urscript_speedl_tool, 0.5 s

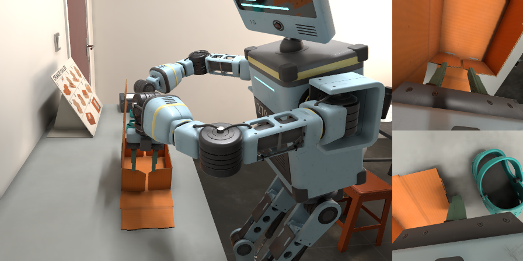R -186 579 1275, 1 100 -3, -16 3 99, 0. L -123 501 854, -4 100 -1, 99 4 17, 50. Base. Camera 594, 3 39 92, 100 -8 0

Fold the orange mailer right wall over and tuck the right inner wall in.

speedl(in_tool([-0.001, -0.026, -0.029, 0.49, -0.01, 0.00]), a=5) # right
rq_move(220) # right
speedl(in_tool([0.000, 0.000, 0.000, 0.00, 0.00, 0.00]), a=5) # left
rq_move(138) # left
set_base([0.000, 0.000, 0.000])
